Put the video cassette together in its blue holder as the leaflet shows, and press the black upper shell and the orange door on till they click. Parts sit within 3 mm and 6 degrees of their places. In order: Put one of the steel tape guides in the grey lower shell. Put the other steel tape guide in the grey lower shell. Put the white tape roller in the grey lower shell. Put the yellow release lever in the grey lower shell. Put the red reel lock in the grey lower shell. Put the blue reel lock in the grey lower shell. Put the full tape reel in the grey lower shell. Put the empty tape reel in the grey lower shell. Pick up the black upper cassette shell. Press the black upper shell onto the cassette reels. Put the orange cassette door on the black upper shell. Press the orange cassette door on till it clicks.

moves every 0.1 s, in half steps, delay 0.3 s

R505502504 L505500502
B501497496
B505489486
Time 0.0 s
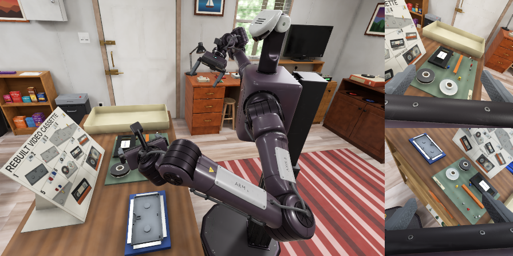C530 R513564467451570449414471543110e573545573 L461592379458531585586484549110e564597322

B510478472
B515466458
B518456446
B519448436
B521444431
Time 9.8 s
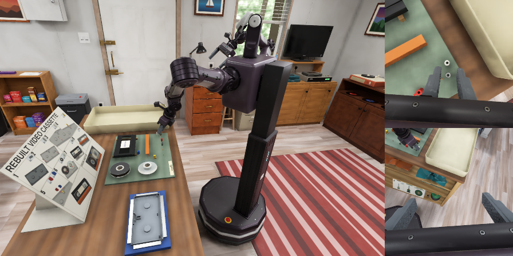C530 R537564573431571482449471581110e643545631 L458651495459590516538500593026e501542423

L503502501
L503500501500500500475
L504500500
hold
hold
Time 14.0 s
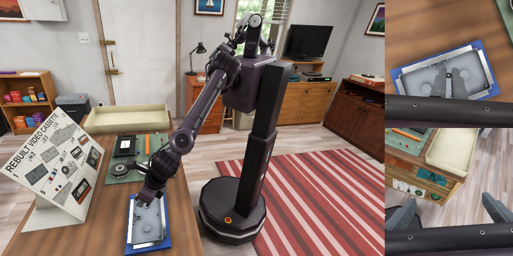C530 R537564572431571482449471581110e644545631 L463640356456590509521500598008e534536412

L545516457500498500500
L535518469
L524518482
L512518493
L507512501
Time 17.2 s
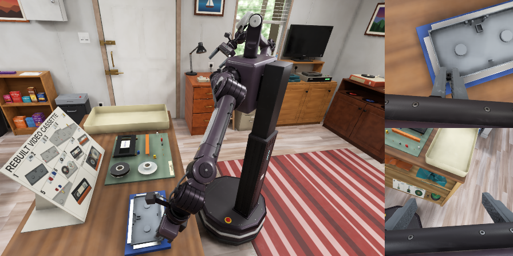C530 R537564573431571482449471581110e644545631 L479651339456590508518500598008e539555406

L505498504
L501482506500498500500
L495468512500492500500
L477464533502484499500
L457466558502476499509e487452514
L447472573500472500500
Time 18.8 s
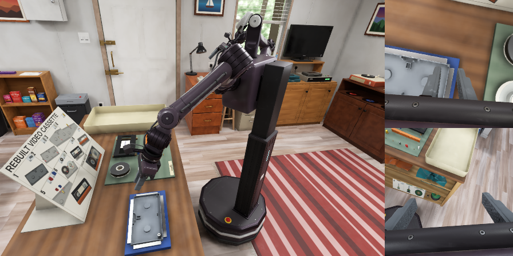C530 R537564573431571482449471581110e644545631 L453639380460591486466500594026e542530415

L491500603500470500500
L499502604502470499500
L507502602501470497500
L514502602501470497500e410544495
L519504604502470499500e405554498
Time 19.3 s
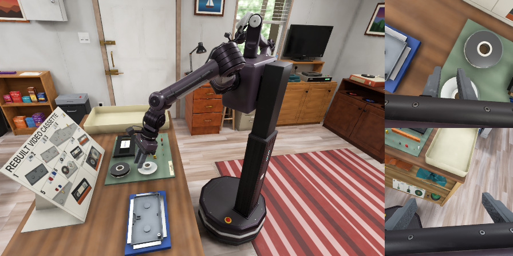C530 R537564573431571482449471581110e644545631 L448639408466591475441500581026e536529415

L525506603502468499500e396558506
L532508601500468500500e385546523
L535510600500468500500e383542536
L539512595502470499500e393554537
L536514576502474499500e410550536
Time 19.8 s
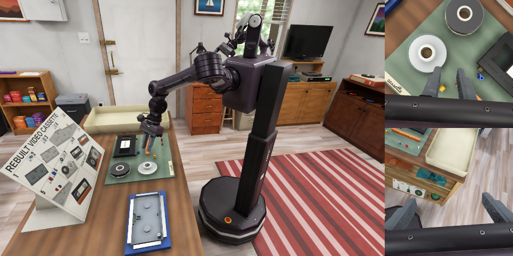C530 R538564573431571482449471581110e644545631 L451639437476592468420500561026e519537415

L531512556500480500500e427530541
L525512545500482500500e436516545
L526516543503484501500e446520539
L524520539503486501500e452528536
L518522524502490499500e462524530
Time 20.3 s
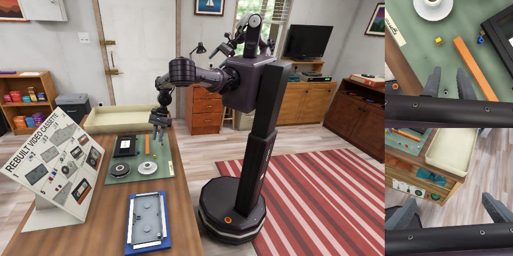C530 R537564573431571482449471581110e643545631 L460643459484592463408500539026e497542425

L510520510502494499500e475516521
L505510502
hold
hold
hold
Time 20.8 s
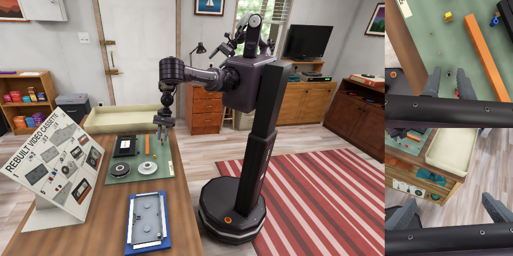C530 R537564573431571482449471581110e643545631 L464648468489592462404500528026e488544434

L503500498498500501500e487500514
L502502499e486494519
L503508498e486496519
L503512498e486496519
L505514497e484498520
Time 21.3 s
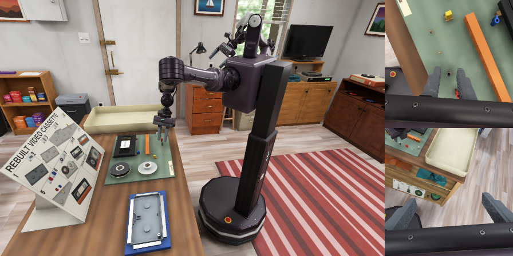C530 R537564573431570482449471581110e644545631 L464648468489592462404500528026e488544434

L505514497e484500520
L504510500e485498522
L504508500e485500522
Le488502516
hold
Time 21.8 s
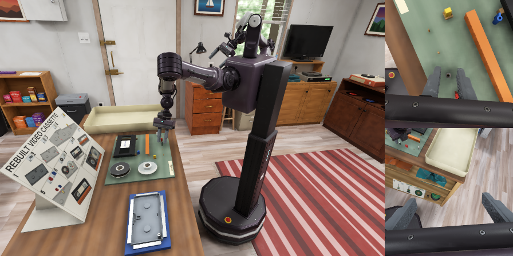C530 R537564573431570482449471581110e644544631 L464652467489592462404500528026e486541438

hold
L506498499500500500474
hold
hold
hold
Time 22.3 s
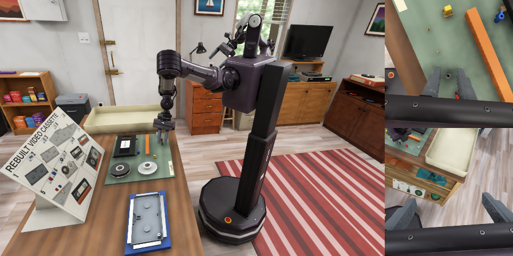C530 R537564573431571482449471581110e643545631 L464653467489592462404500528026e485539440

hold
hold
L503496498
L503480498e498484513
L503462494e509462516
L498452467500498500500e529456495
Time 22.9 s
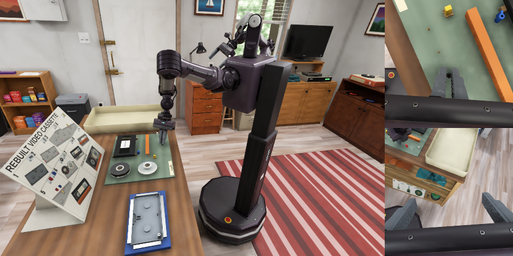C530 R537564573431571482449471581110e643545631 L464653468489592462404500528008e485539440

L492450436500494500500e547458478
L490460412500494500500e553466472
L489472398498494501500e547478474
L491482395498494501500
L496488395498494501500
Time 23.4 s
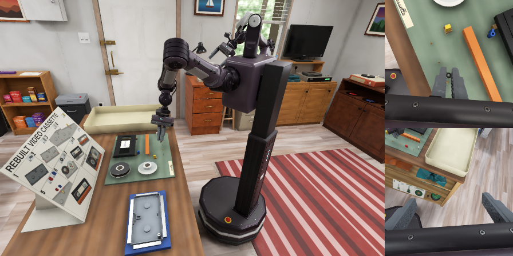C530 R537564573431570482449471581110e644545631 L463644461490592462403500526008e494528438

L501492396500494500500
L507494393500494500500
L511496393498494501500
L517498394498494501500
L521500394498494501500
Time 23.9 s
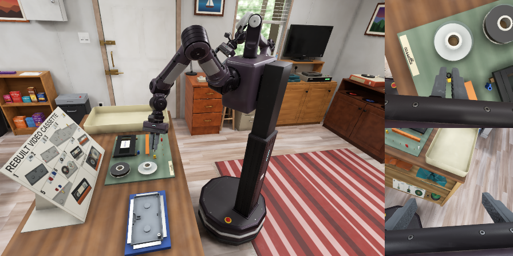C530 R537564573431571482449471581110e644545631 L459639432492592461402500520008e511518432

L525502397500494500500
L530504398500494500500
L532506402498494501500
L533508412498494501500
L534510426500494500500
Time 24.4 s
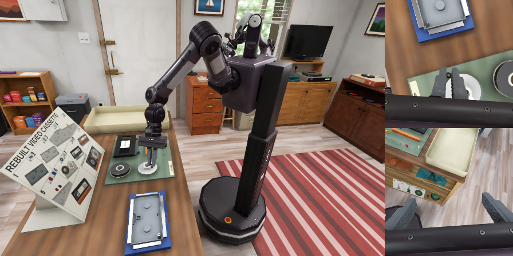C530 R538564573431571482449471581110e644545631 L463639403495592461401500514008e519515431

L530516442e461526492
L524520457498498501500e457528492
L516520475498498501500
L506518490
L505512497
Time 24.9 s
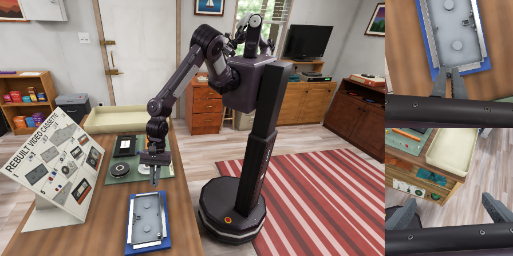C530 R538564572431571482449471581110e644545631 L470642381497592461400500508008e519517429

hold
hold
hold
L504504503
L504508503502500499500
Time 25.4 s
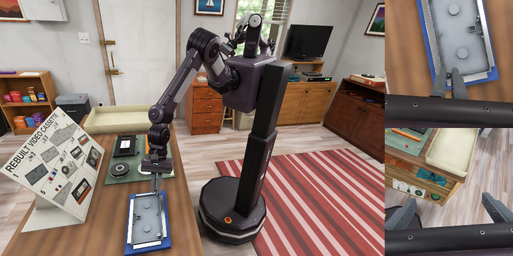C530 R537564573431571482449471581110e644545631 L472646377497592460400500507008e517519428

L504510503
L504508500
L503506498
L503508498
hold
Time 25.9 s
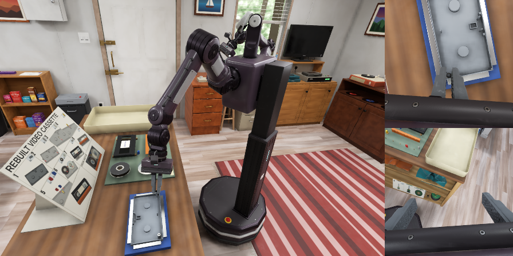C530 R537564573431571482449471581110e644545631 L472648378498592461400500507008e516520427

hold
L504502500
L503496501
L504494500
L505494497
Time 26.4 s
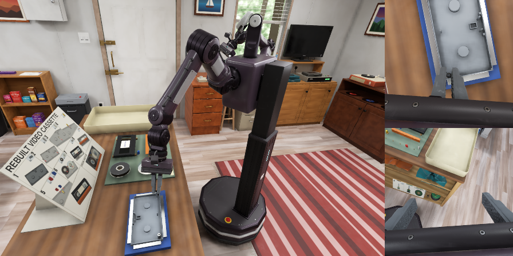C530 R538564573431570482449471581110e643544631 L472648378497592461400500507008e516521427

L505498497
hold
L503504498
L503506498
L503508498
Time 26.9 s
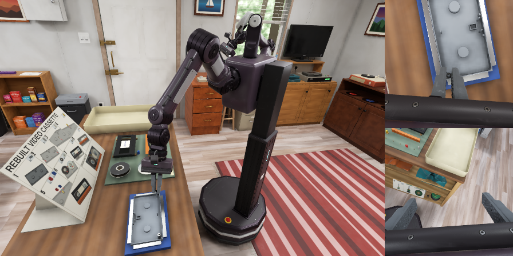C530 R538564573431570482449471581110e644545631 L472647378497592461400500507008e517520427

L504506500
L504504500
hold
hold
hold
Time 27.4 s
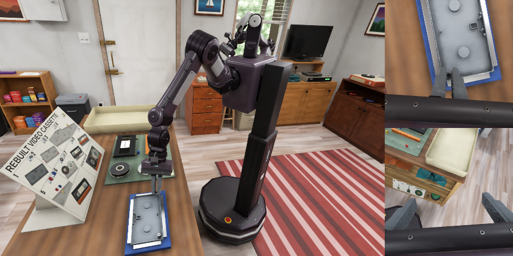C530 R537564573431571482449471581110e644545631 L472649377497592461400500507008e516521427

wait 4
L504506500
L504512500
L503512498
L503508498500500500510
L504504500500500500509
hold
hold
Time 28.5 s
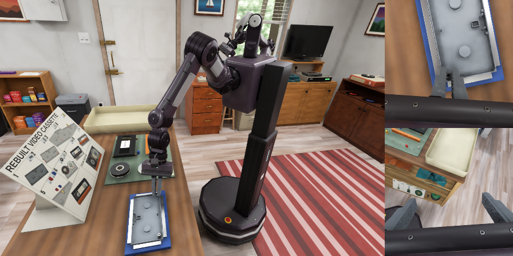C530 R537564573431571482449471581110e644545631 L472651377497592461400500507008e515523426

hold
L503500498
L503496498
L501482502498502501500
L494466510498506501500
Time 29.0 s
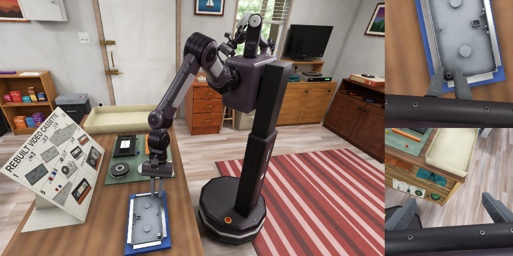C530 R537564573431571482449471581110e644545631 L472652377498592461400500507017e515523426

L475458530500510500500
L454460553500514500509
L442470569500518500500
L438480578498520501500
L441486583498520501500
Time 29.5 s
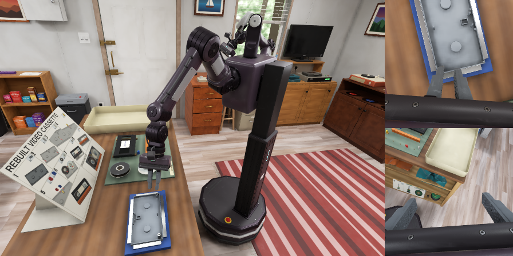C530 R538564573431570482449471581110e644545631 L469645380496592461401500511017e517519428

L446490588500520500500
L450492590500520500500
L457494595498520501500
L462494597498520501500
L469496600500520500500
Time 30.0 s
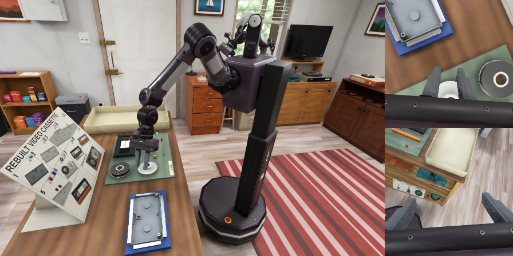C530 R537564573431571482449471581110e644545631 L452640403489592462404500529026e514517432

L475498603500520500500
L483500604498520501500e440534515
L490500604499518503500e439534518
L498500607501518502500e439538518
L505502607500520500500e438538521
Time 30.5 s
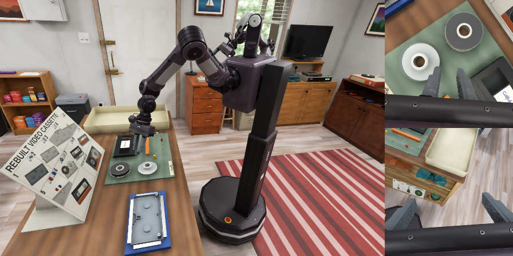C530 R537564573431570482449471581110e644545631 L441639433481591464412500548026e507519434

L513504605500520500500
L519506604500520500500
L524508604500520500500
L530510602500520500500e437524560
L532512599499520503500e444512575
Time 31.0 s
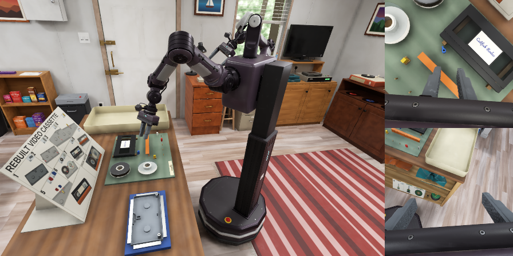C530 R537564573431571482449471581110e644545631 L441639459475591467421500561026e497524439

L535516591501518502500
L534522577500514500500
L529530555500512500500
L520536535502510499500
L512530516
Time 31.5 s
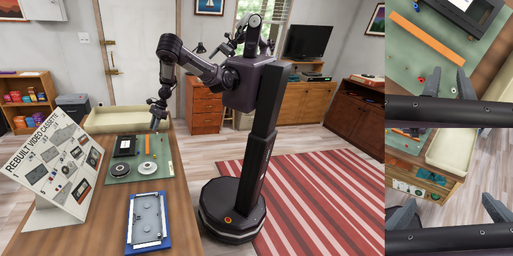C530 R537564573431571482449471581110e643545631 L450643488468590472434500575026e485527454

L506522503
L504512500
hold
hold
hold
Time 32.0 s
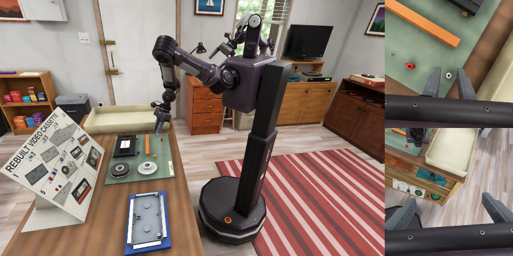C530 R537564573431571482449471581110e643544631 L453651494467591474439500579026e479530464

hold
L505500502
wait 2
L505506504498500501500
L505512504e483526510
L504512503e484532495
L504508500e488526491
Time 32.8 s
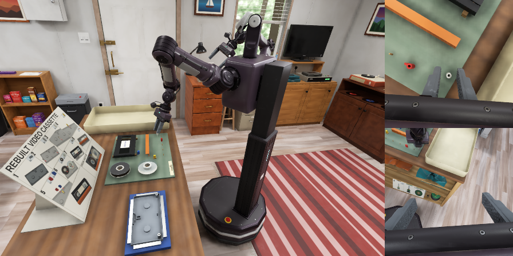C530 R537564573431571482449471581110e643545631 L453651494467591474439500579026e479530464

Le490520499
hold
hold
L504500503501500502474
hold
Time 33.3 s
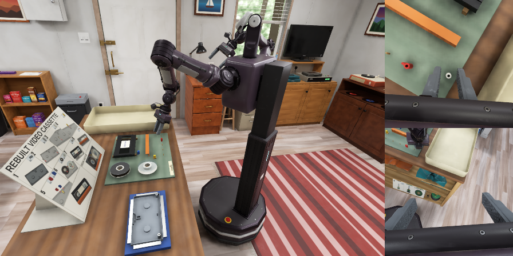C530 R537564573431570482449471581110e643544631 L452653495466590473439500579026e477534464

hold
hold
hold
hold
L505498502
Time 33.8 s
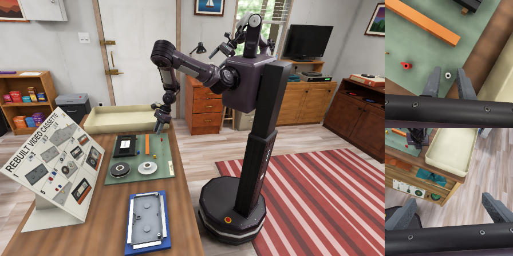C530 R537564573431570482449471581110e643544631 L452653495466590474439499579026e477534464

L505482497
L501466490500496500500
L489458465500492500500
L478458437497490499500
L472466417498488501500
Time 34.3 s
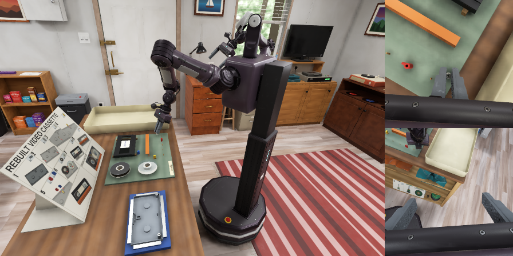C530 R537564573431570482449471581110e643544631 L452651495466590474439499579008e478533463

L471474406500488500500
L474480400500488500500e539510439
L477484398498488501500e537492463
L482484398497488502500e532486475
L485488396498488501500e527486483
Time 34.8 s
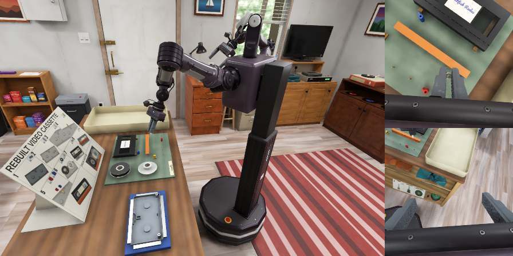C530 R537564573431570482449471581110e643544631 L446643480468590471433500574008e488533441

L490492396500488500500
L495494393500488500500
L502494393498488501500
L508496395498488501500
L514496398498488501500
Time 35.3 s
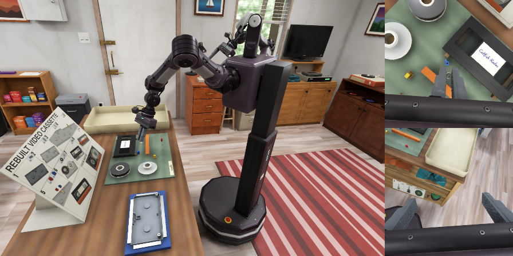C530 R538564573431570482449471581110e644545631 L439639449473591468424500565008e502525432

L518496398501488502500
L526498399500488500500
L531500400498488501500
L537500402498490501500
L541500401500490500500
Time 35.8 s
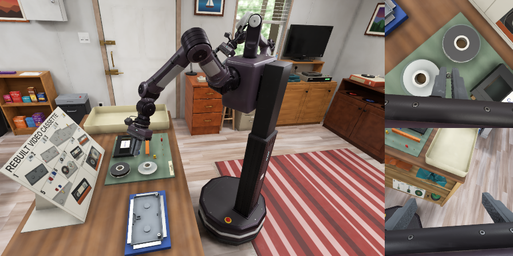C530 R537564573431570482449471581110e644545631 L440638420476590464416500555008e512520430

L548500406500488500500
L552502409498488501500
L558502410498488501500
L561504413500488500500
L565506415500488500500
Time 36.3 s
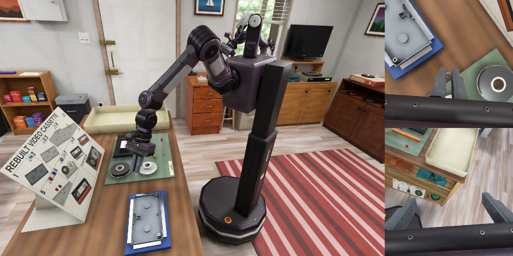C530 R537564573431571482449471581110e644545631 L449639393481590462411500545008e518518428

L565508420500488500500
L562510431500490500500
L557512443498492501500
L548514455498492501500
L537516468500494500500
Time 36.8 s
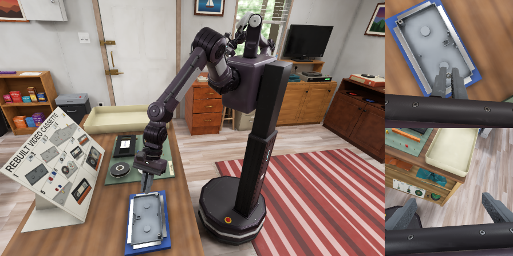C530 R538564573431571482449471581110e644545631 L465640369485590460406500534008e522519426

L521518481500496500500
L511518491
L506512499
L504504500
hold
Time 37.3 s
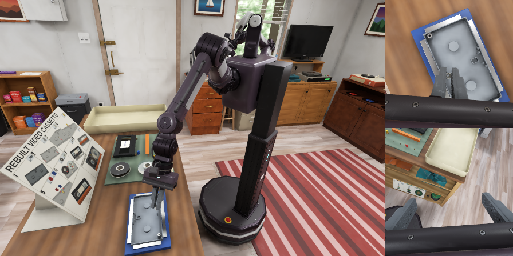C530 R538564573431571482449471581110e644545631 L475645358487590459404499528008e523523422

L504500500
hold
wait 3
L503500498
hold
hold
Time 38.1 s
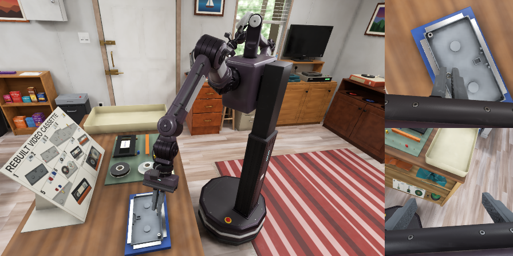C530 R537564573431571482449471581110e644545631 L475646357488590459404499528008e522524422

hold
L502502499
L502506499501500497500
L504508500
L504508500500500500500
L504508500
L504508500
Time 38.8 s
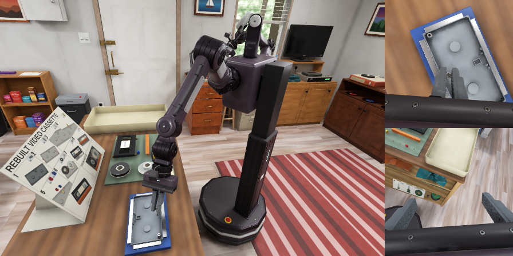C530 R538564573431571482449471581110e644545631 L475647357488590459404500528008e522525422

hold
hold
hold
L504504500
L504510500
L503512498
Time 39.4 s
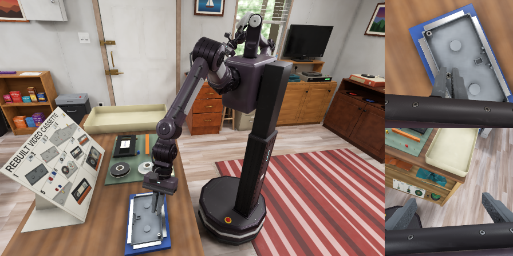C530 R537564573431571482449471581110e644545631 L475649357488591459404500528008e521526421

L503510498500500500510
L504506500500500500509
hold
hold
L503496501
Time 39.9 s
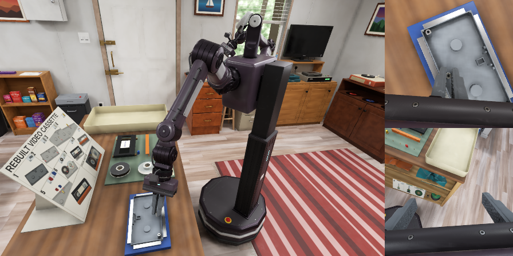C530 R537564573431571482449471581110e644545631 L475651357488591459404500528008e520527420

L501482502500502500500
L497466506500504500507
L476460527498508501500
L457462550498512501500
L448472566500516500500
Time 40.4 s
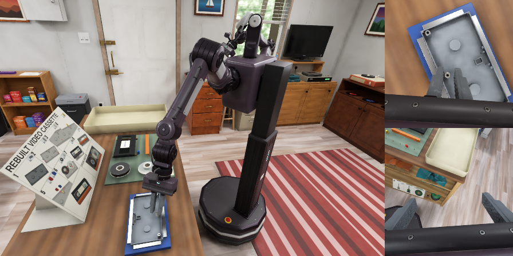C530 R537564572431571482449471581110e644545631 L475649357488591459404500528017e521526421

L444482575500520500500
L445488581500524500500
L450492587500526500500
L460494591500526500500
L469496595500530500500
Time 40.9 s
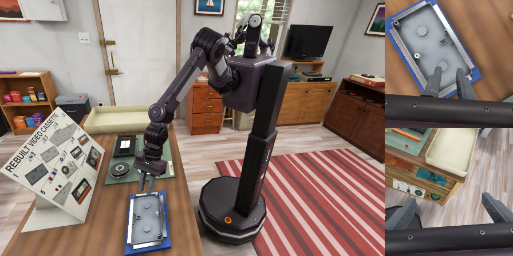C530 R537564573431571482449471581110e644545631 L461641374482590461409500542024e521519426

L477498598498532501500
L486500597499534503500
L495502594501536502500
L502504593500536500500
L509506589500536500500
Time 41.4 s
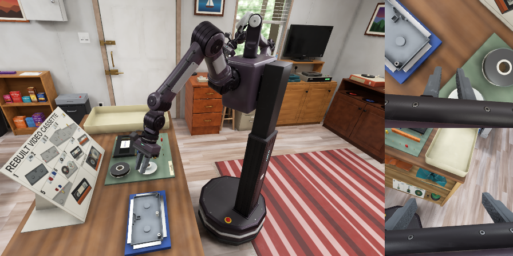C530 R537564573431571482449471581110e644545631 L452640398473590466422501563024e520515430

L514508582500534500500
L518510577501534502500
L521512571501534502500
L523514561500532500500
L521516550500528500500
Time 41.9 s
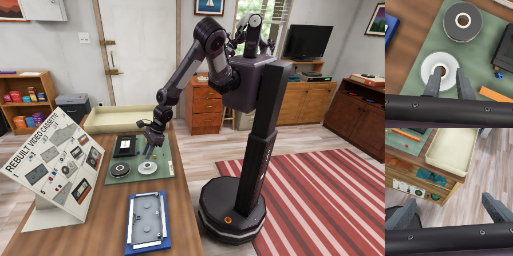C530 R537564573431571482449471581110e644545631 L452641425462590478450501587024e522513432

L518518536500522500500
L514520524500518500500
L510520513501512502500
L508516502501508502500
L506508499500504500500
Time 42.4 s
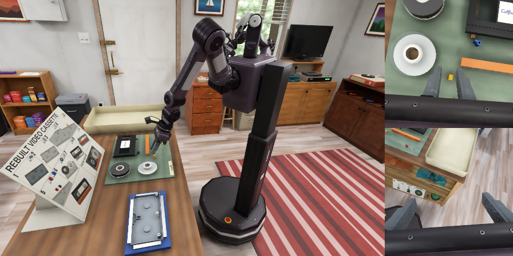C530 R538564573431571482449471581110e643545631 L457646439458590488474501597024e521513432

hold
hold
hold
hold
hold
L505500497
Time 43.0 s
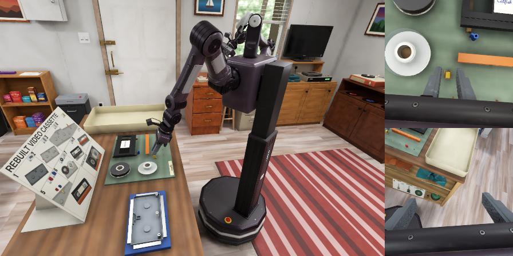C530 R537564573431571482449471581110e644545631 L458648441457590491479500598024e519515431

hold
L505500497
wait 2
L506502499
L506504499500502500500
L506510499
L506516499
L506518499
L506516499
